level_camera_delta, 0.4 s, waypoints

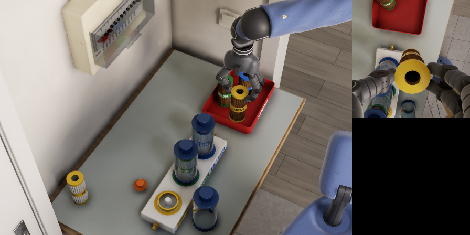R 186 1315 1185, 2 100 -1, 93 -2 -38, 45, tips 0 -34 176, 15 34 178, -15 33 177. Camera 2472, -1 77 63, 100 1 0

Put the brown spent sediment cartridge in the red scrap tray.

R498549614502502500485t500528490i500477493m500478493
